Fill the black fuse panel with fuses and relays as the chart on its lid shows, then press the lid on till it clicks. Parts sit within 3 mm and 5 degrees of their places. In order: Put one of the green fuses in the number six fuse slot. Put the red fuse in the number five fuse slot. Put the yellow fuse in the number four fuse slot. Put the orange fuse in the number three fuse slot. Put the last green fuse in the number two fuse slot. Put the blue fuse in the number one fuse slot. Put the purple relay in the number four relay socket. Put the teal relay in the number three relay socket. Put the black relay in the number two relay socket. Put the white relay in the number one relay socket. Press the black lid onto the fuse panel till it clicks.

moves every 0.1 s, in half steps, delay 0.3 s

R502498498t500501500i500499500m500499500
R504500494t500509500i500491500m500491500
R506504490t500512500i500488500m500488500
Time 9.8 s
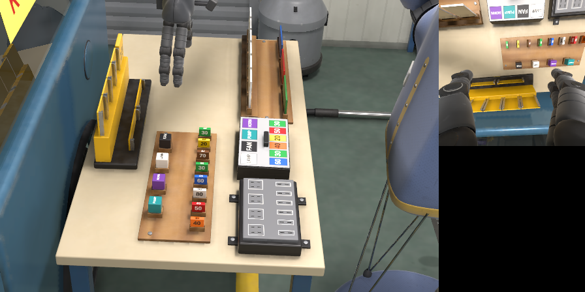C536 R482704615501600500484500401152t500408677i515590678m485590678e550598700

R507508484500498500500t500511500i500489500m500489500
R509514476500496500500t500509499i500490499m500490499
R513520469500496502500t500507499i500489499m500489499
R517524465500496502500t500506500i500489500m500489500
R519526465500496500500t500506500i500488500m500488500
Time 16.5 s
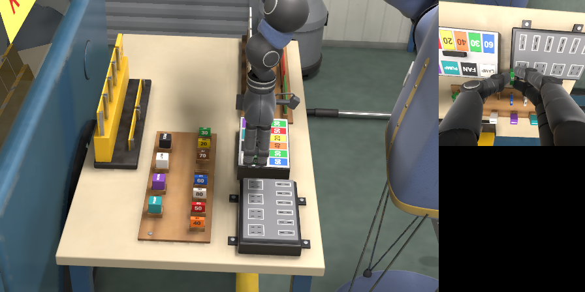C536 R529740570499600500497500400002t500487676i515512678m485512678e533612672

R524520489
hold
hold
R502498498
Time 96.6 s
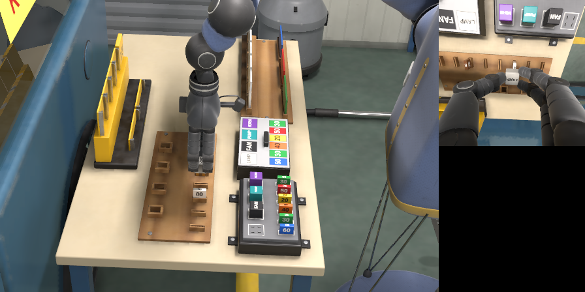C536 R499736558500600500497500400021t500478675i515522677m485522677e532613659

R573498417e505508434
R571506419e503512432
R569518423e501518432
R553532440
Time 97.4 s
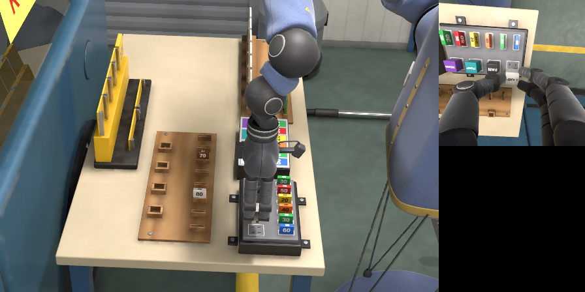C536 R526740526500600501497501400021t500478675i515522677m485522677e534616631

hold
hold
hold
hold
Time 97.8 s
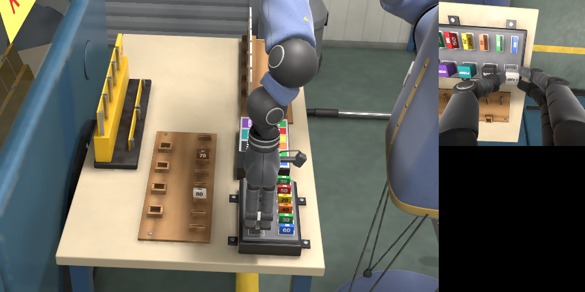C536 R526744526500600500497500400021t500478675i515522677m485522677e532619629

R502498502
R502498504
Ri500474488
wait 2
R502502500500498500500
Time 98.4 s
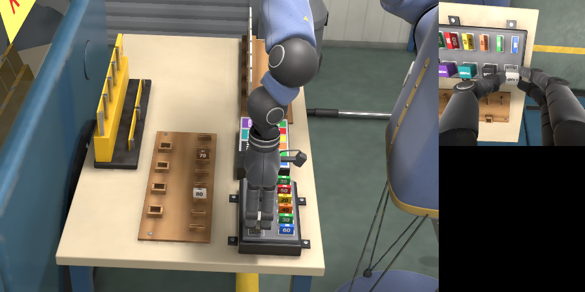C536 R526744526500600500497500400021t500478675i515522677m485522677e532619629

R504506502
R504508502500498500500
R502510502
R502512502
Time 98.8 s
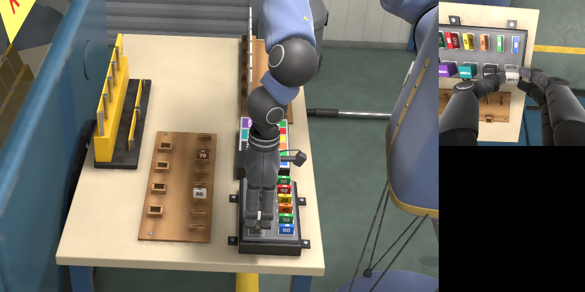C536 R526744526500600500497500400021t500478675i515522677m485522677e532619630

R502514500
R502518500
R502524500
R502528500e494514494
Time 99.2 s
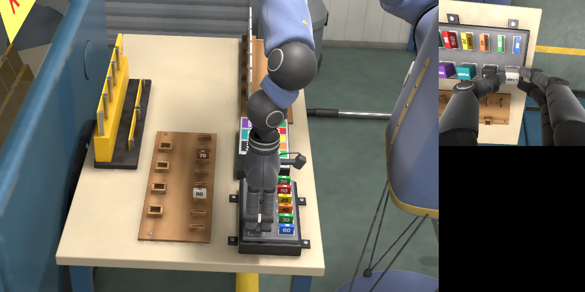C536 R526747527500600500498500400021t500478675i515522677m485522677e531621630

R502532500i500475491m500474490
R502528500
R502526500
R500512500
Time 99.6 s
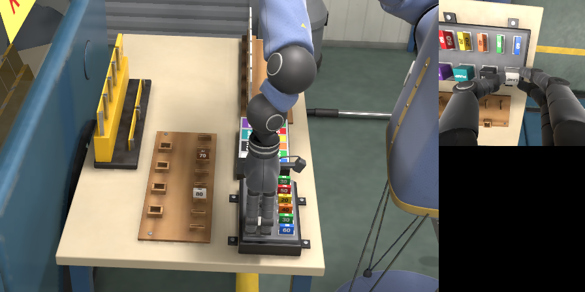C536 R526749527500600500498500400021t500478675i515522676m485522677e530622629

R502500500
R502498500
hold
hold
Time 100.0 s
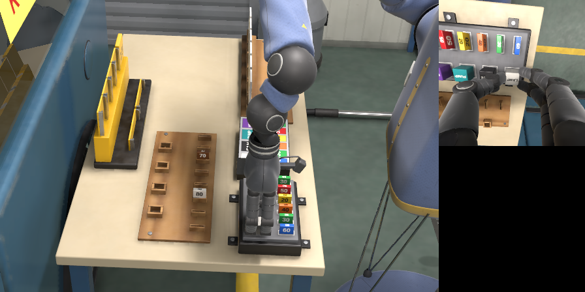C536 R526749527500600500498500400021t500478675i515522677m485522677e531622629

Rt500517494i500487496m500486496
Rt500500499i500499500m500499500
Rt500499500i500501500m500501500
Rt500497500i500503500m500503500
hold
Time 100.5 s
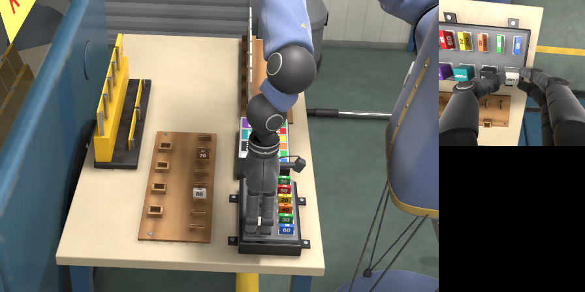C536 R526748527500600500498500400021t500478675i515522677m485522677e531622629

hold
hold
Rt500497501
R502494502t500496501
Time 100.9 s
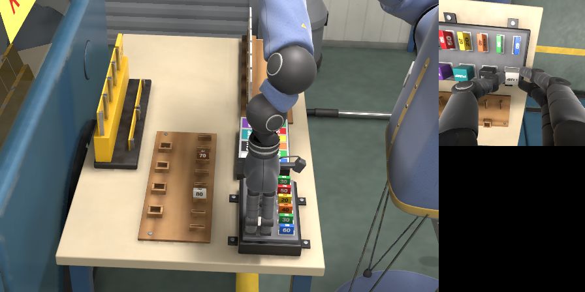C536 R526748527500600500498500400026t500477675i515525678m485525678e531621629

R502486500
R502480500t500496501
R502476500t500497500
R502472506t500499500i500501500m500501500
R503466518t500499500i500502500m500502500
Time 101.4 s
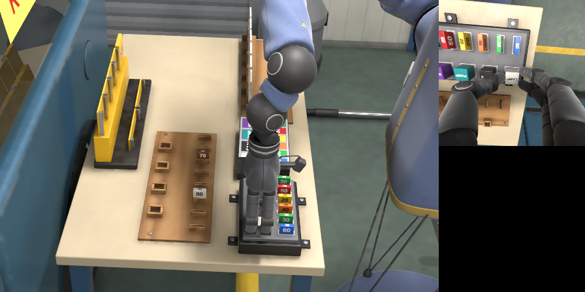C536 R526747527500600500498500400028t500475675i515525678m485525678e531621629

R505468534500496500500e508474538
R508476550500488500500t500499501
R508486558500478500500m500501500
R509494562500468500500
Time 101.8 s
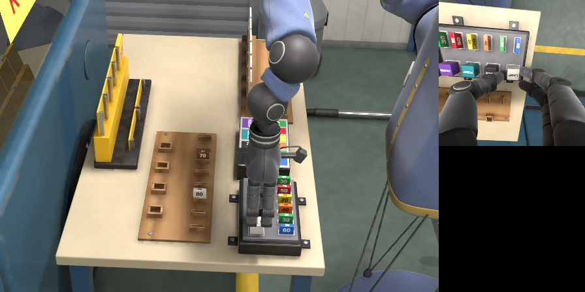C536 R526742528500600500498500400031t500472676i515526678m485526678e532618632

R509498562502462500500
R509498562502462500500e508478552
R511498560502462500500e510478552
R511498560500462500500e508482554
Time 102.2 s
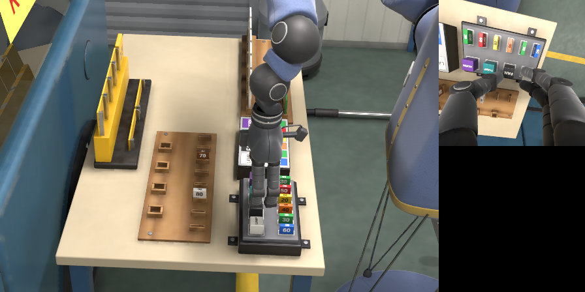C536 R528739539500600499513499401033t500471676i515527678m485527678e533613643

R509500560500462500500e506486554
R507498560502462500500e508484554
R509498560502462500500e510486552
R509498560502462500500e512486554
